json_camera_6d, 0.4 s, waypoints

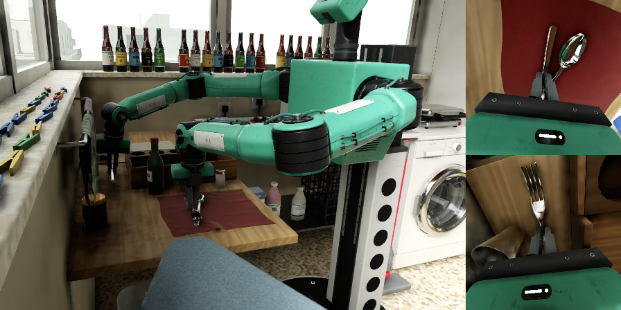R -438 55 1304, -14 95 29, 93 3 36, 7. L -117 142 1027, -5 94 33, 94 -6 32, 7. Camera 450, 3 -96 -28
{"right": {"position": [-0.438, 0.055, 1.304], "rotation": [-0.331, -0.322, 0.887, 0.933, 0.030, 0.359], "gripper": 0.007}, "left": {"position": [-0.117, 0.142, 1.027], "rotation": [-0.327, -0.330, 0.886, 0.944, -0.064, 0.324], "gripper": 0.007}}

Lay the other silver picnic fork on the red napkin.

{"right": {"position": [-0.438, 0.055, 1.304], "rotation": [-0.331, -0.322, 0.887, 0.933, 0.031, 0.359], "gripper": 0.005}, "left": {"position": [-0.117, 0.144, 1.028], "rotation": [-0.326, -0.330, 0.886, 0.944, -0.065, 0.324], "gripper": 0.013}}
